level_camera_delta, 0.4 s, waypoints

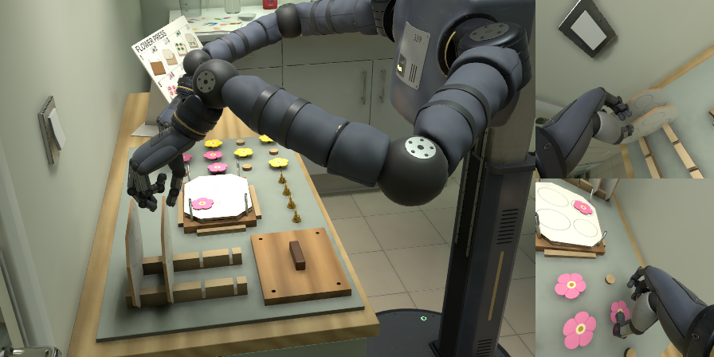R -234 585 1307, 0 100 0, -55 0 -83, 34, tips 15 13 110, 15 80 110, 6 44 74, -10 41 66, -22 39 59. L -189 453 815, 0 100 0, 99 0 15, 14, tips 15 -33 124, 23 -62 126, 6 -62 125, -10 -40 66, -21 -39 59. Base. Camera 635, -1 46 89, 100 3 0

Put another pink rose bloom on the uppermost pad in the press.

R493510522500495500501t499500501i500500500m500500500r500500500l500500499 L500500500500500500499t500500500i500501500m500500500r500500500l499500499 B500500500
